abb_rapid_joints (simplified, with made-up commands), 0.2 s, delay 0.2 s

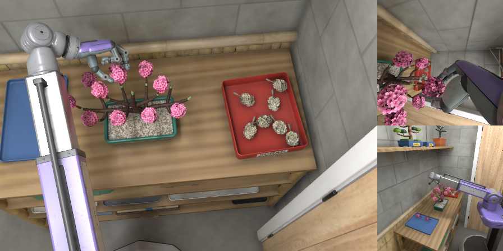R joints 8 104 172 -58 -105 26, 609 -247 1109, -62 -30 -73, 42 -91 3, 42, tips 15 18 122, 23 76 124, 6 75 124, -8 28 64, -17 31 57. Torso joints 601. Base. Camera 9 -212 2053, 36 -15 -92, -39 -92 0
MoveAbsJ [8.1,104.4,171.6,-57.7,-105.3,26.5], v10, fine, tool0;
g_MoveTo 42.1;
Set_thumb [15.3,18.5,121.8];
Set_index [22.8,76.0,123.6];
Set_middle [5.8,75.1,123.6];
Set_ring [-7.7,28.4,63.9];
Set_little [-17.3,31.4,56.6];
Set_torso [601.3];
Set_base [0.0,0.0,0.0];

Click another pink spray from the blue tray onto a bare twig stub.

MoveAbsJ [9.6,102.9,162.7,-57.5,-104.3,24.7], v200, fine, tool0;
g_MoveTo 26.9;
Set_thumb [14.2,34.7,118.6];
Set_index [22.8,75.9,123.6];
Set_middle [6.1,57.7,117.9];
Set_ring [-7.8,28.4,62.7];
Set_little [-16.4,30.7,58.0];
Set_base [-0.1,-0.1,0.0];
